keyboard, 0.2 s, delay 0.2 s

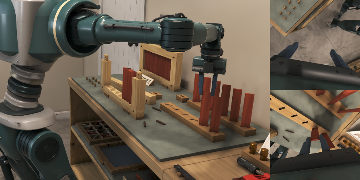R 268 320 1135, 0 100 0, 94 -1 -34, 31. L -409 212 1636, 0 100 0, -44 0 -90, 110. Base. Camera 484, 1 27 96, 100 -4 0

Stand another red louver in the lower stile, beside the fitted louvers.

R> a9 r34 w10 x31
